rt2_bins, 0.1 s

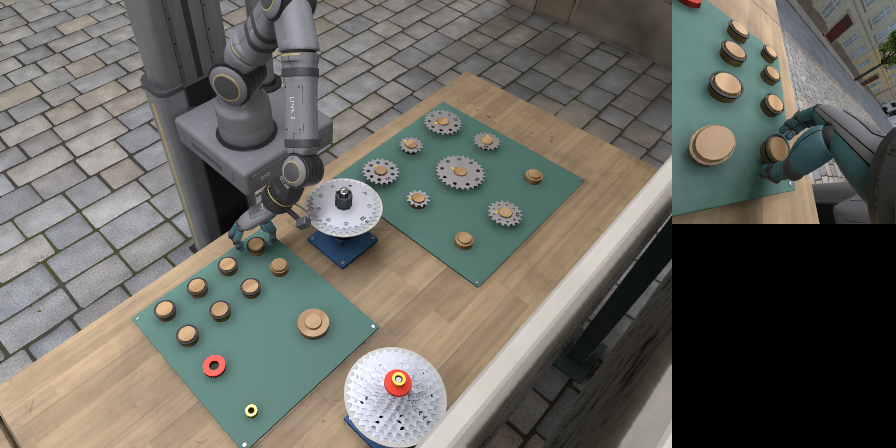R 321 -189 21, -1 -1 -100, -58 -82 1, 51, tips 13 7 105, 18 71 105, 3 71 105. Base. Camera 915 -550 892, -45 46 -77, 70 71 1

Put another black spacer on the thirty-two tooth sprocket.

0 128 128 128 128 128 128 112 128 132 129 128 124 128 128 124 128 128 128 128
